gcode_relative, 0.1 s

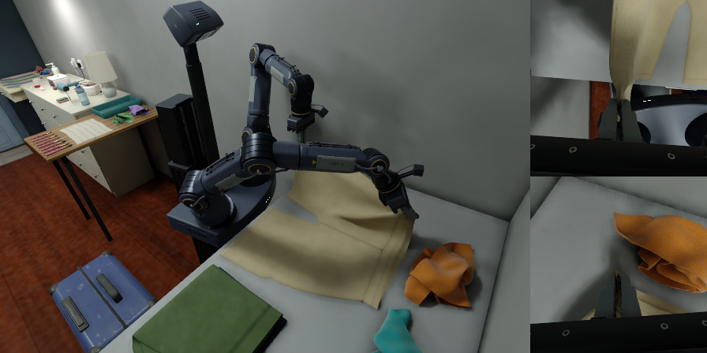R 721 -1 974, 58 17 -80, 29 -96 0, 5. L 302 140 1057, 0 0 -100, -20 -98 0, 4. Base. Camera 687 -747 1600, -44 69 -58, 87 49 -8

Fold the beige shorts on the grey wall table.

T1 G91 G1 X-1.3 Y-7.0 Z4.2 A0.2 B-0.2 C0.0 S7.1
T2 G91 G1 X-2.5 Y-12.0 Z7.9 A0.0 B0.0 C0.0 S0.0
